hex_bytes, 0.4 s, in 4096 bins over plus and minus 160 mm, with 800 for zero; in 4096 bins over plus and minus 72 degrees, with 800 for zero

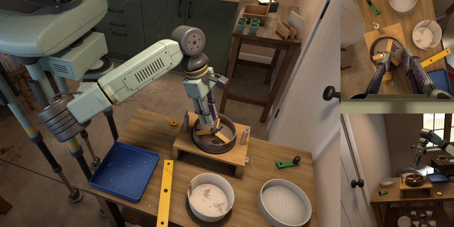R 119 508 497, 31 94 -17, -58 5 -82, 32. Base. Camera 1541, -1 71 70, 100 1 0

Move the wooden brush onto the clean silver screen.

85F5E98228308586D4BC3800800800
